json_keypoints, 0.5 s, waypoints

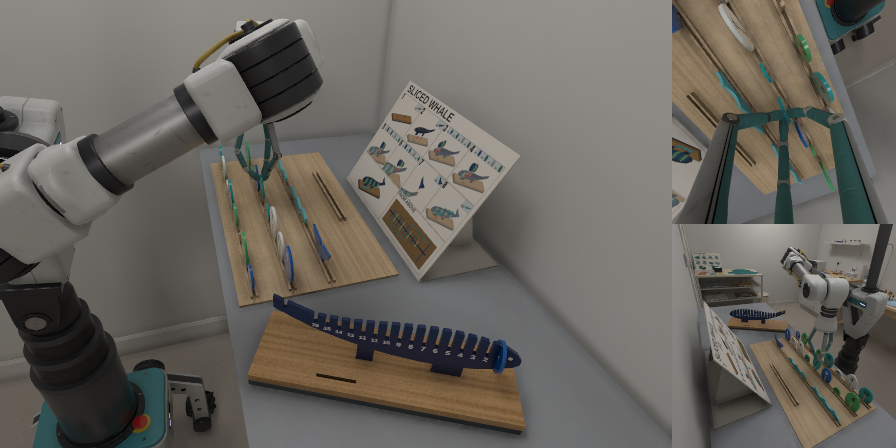R 458 153 938, 0 0 -100, -50 86 0, 1, tips 0 -5 199, 9 6 200, -5 2 199. Base. Camera 322 -708 1429, 29 76 -59, 95 -32 5
{"arm": {"points": [458.1, 152.5, 1057.9, 463.5, 143.8, 937.8, 453.0, 161.7, 937.9], "thumb": [0.0, -4.7, 198.6], "index": [8.5, 5.7, 199.6], "middle": [-4.8, 2.3, 198.8]}, "base": [0.0, 0.0, 0.000]}

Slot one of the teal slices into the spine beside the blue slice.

{"arm": {"points": [468.3, 117.6, 1177.9, 474.5, 106.1, 1057.8, 460.7, 129.7, 1057.9], "thumb": [0.0, 6.6, 193.9], "index": [-8.8, -5.5, 192.2], "middle": [10.9, -5.7, 191.8]}, "base": [0.0, 0.8, 0.000]}
